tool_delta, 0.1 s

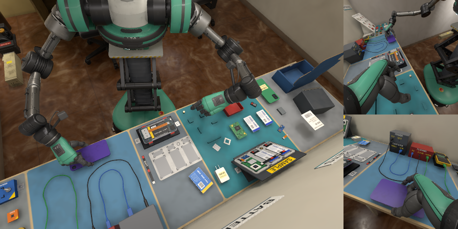R -298 738 203, 41 89 18, 44 -2 -90, 48, tips 15 5 125, 15 90 126, 6 45 62, -10 43 56, -22 42 51. L 167 648 405, -18 92 34, 89 1 45, 49, tips 15 -3 124, 15 -90 125, 6 -44 74, -10 -40 66, -21 -39 60. Base. Camera 754, 5 88 48, 100 -6 0

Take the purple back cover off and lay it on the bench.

R501500500500500500485t502520499i501480500m500500500r500500500l500500500 L500500500500500500499t500500500i500500500m500500500r500500500l500500500 B500500500
